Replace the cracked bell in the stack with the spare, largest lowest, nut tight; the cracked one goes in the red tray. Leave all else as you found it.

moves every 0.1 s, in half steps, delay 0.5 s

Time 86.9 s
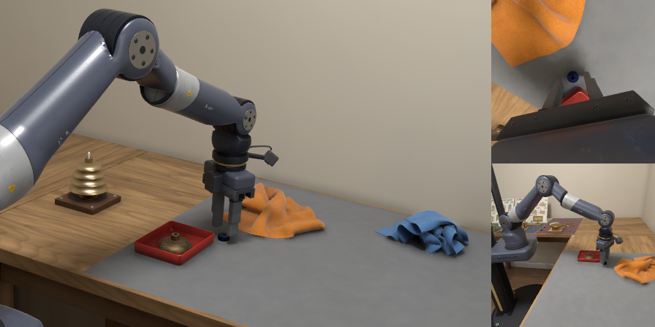C518 R507648588500600500560500420042e463549528

hold
hold
hold
R499498498500500500460
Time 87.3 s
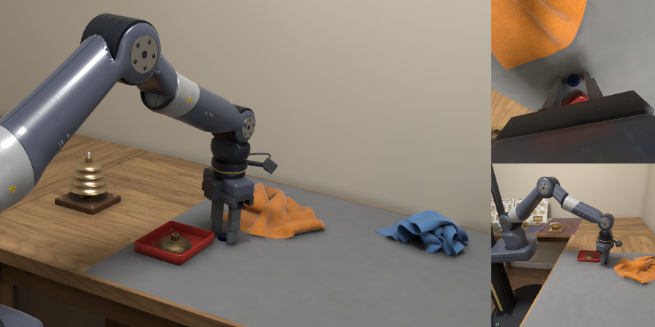C518 R507651589500600500560500420042e463551529

R499498498500500500460
R499498498500500500460
hold
hold
hold
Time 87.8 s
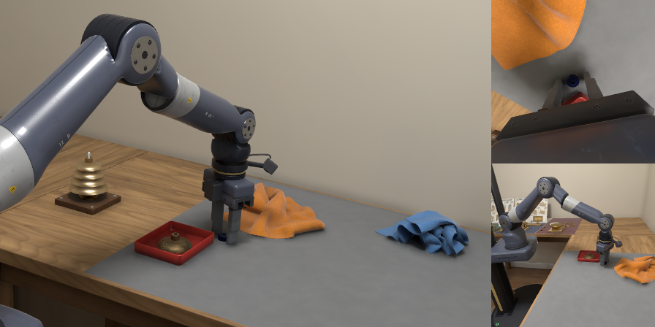C518 R507651588500600500560500420042e464551529

R499486498
R497466500
R496440501500498500500
R494414502
